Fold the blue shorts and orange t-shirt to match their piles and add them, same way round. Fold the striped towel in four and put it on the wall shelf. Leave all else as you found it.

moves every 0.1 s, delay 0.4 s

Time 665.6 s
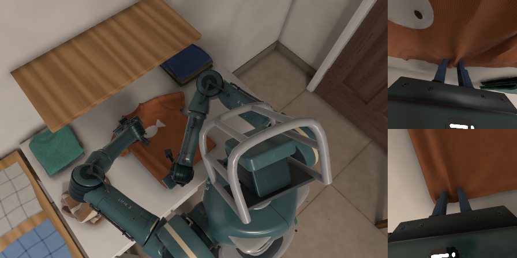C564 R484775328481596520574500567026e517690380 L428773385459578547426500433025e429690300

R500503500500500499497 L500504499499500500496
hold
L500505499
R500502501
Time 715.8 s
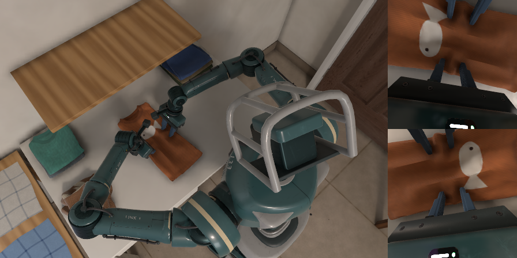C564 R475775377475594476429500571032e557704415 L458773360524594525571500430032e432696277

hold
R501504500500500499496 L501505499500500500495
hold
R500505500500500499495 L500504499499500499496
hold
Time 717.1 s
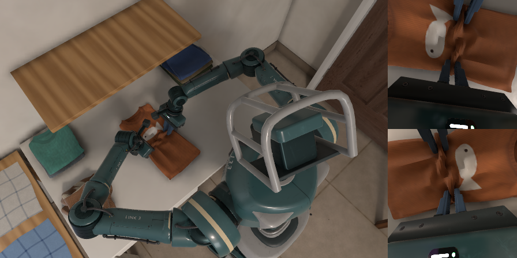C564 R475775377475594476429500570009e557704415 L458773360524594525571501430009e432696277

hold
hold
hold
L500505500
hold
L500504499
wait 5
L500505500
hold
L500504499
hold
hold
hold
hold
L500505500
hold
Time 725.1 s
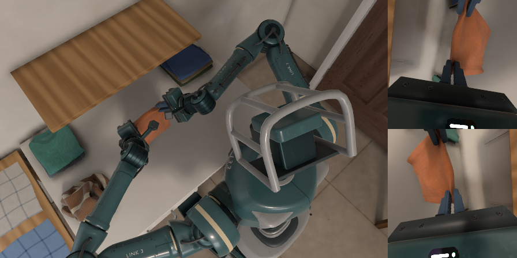C564 R470718376427562530456424548008e561668411 L450717357478562576544576451008e437686244

R488490499508500508500 L488490500509500508500
R491493500506500506500 L490493500506500506500
R495496500504500503500 L495496501504500503500
L498499500
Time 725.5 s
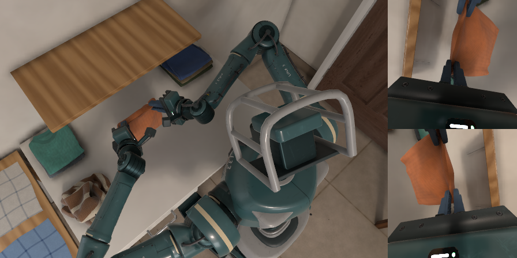C564 R465712375420545540468412535008e555666407 L444710357472545585531588464008e440690237

L500500500500500500500
hold
hold
hold
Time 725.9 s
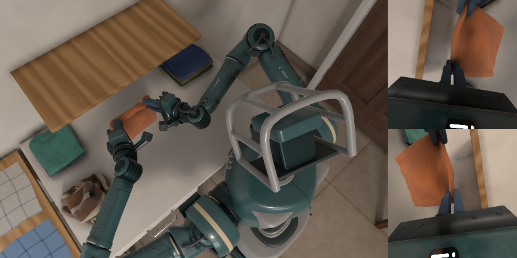C564 R462710375417536543475407528008e553666405 L440708357469536588525593472007e441691235

hold
hold
hold
hold
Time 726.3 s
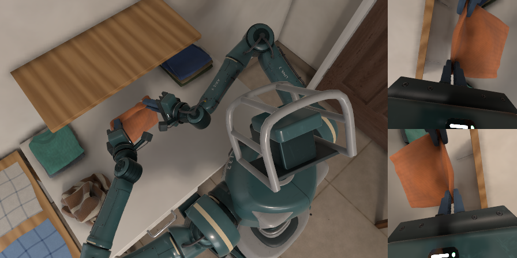C564 R462710375417536543475407528008e553666405 L440708357469536588525592471007e441691235

hold
hold
hold
hold
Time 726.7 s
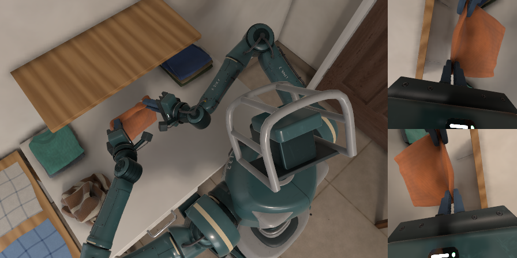C564 R462710375417536543475407528008e553666405 L440708357469536588525592471007e441691235

hold
hold
hold
hold
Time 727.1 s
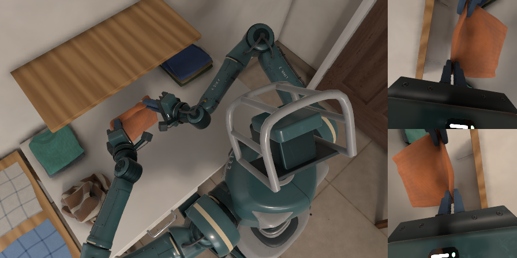C564 R462710375417536543475407528008e553666405 L440708357469536588525592471007e441691235

hold
hold
hold
hold
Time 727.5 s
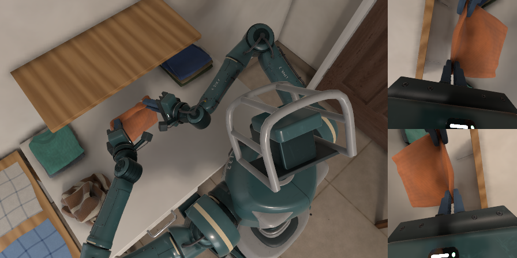C564 R462710375417536543475407528008e553666405 L440708357469536588525592471007e441691235

hold
hold
hold
hold
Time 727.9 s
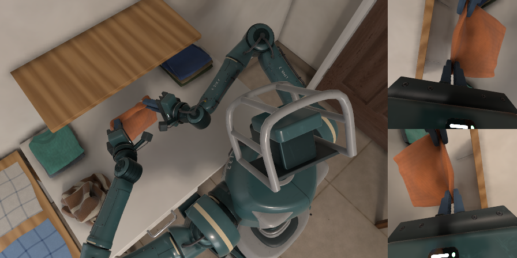C564 R462710375417536543475407528008e553666405 L440708357469536588525592471007e441691235

B500503500
B500507500
B500512500
B500516500
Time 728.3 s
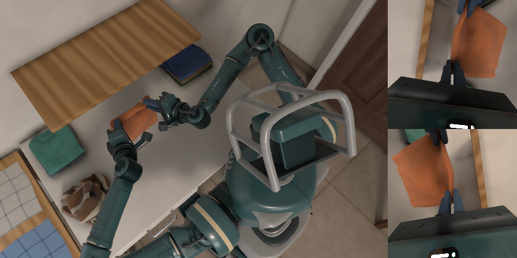C564 R462710375417536543475407528008e553666405 L440708357469536588525592471007e441691235

B500520500
B500523499
B500527499
B500530500
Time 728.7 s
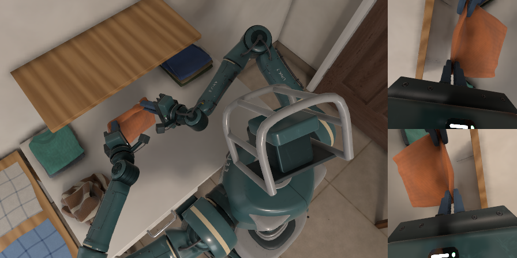C564 R458710372417536543475407528008e549666402 L437708354469536588525592471007e437691232

B500533500
B500534499
B500536499
B500537500
